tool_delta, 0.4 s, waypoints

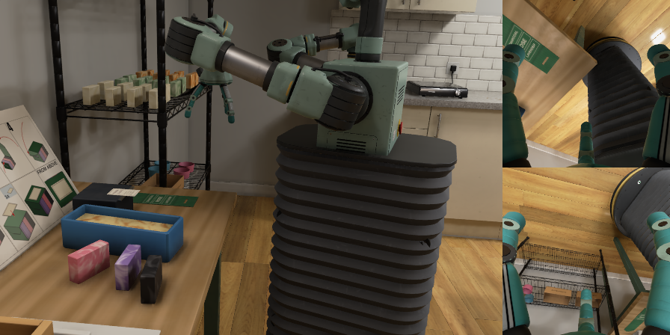R 377 244 1668, 0 100 0, -39 0 -92, 142, tips 0 -82 147, 71 41 147, -71 41 147. L -96 245 1346, 0 100 0, 39 0 92, 142, tips 0 82 147, 71 -41 147, -71 -41 147. Base. Camera 1258, 1 29 96, 100 -4 0

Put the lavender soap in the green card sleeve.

R500500500500500500500 L500500500500500500500 B524537398
